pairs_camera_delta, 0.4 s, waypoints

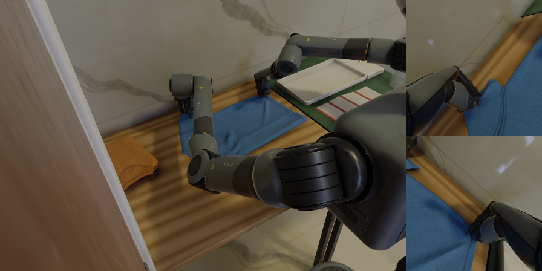R 236 -164 1277, 8 73 68, -53 -55 65, 0, tips 14 45 122, 24 49 124, 6 49 126, -13 47 121. L -49 -88 1227, 10 74 67, 15 65 -74, 0, tips 16 -36 124, 24 -49 125, 6 -50 125, -13 -47 121. Base. Camera 766, -10 -74 -66

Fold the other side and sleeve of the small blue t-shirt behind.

R: position x=+0 y=-6 z=-6 rotation rx=-0.7 ry=+0.3 rz=-0.5 thumb thumb_x=+7 thumb_y=+29 thumb_z=-15 index index_x=-1 index_y=-17 index_z=-9 middle middle_x=+0 middle_y=-11 middle_z=-6 ring ring_x=+0 ring_y=+0 ring_z=+0 | L: position x=+1 y=-17 z=-21 rotation rx=-0.6 ry=-2.6 rz=-2.3 thumb thumb_x=+5 thumb_y=-34 thumb_z=-17 index index_x=-2 index_y=+20 index_z=-10 middle middle_x=+0 middle_y=+12 middle_z=-6 ring ring_x=+0 ring_y=+0 ring_z=+0 | base forward=+0 left=+0 turn_left=+0.0
